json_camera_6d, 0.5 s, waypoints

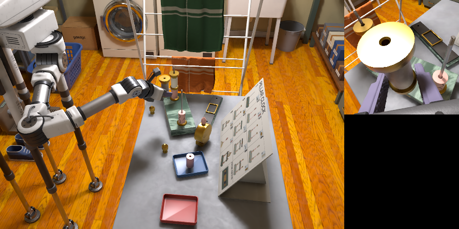R -30 -96 1344, 54 2 84, 76 41 -50, 39. Camera 1005, -2 -75 -66
{"arm": {"position": [-0.030, -0.096, 1.344], "rotation": [0.350, -0.914, -0.205, 0.763, 0.406, -0.504], "gripper": 0.039}}

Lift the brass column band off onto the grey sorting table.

{"arm": {"position": [-0.070, -0.019, 1.432], "rotation": [0.292, -0.941, -0.173, 0.842, 0.339, -0.420], "gripper": 0.029}}
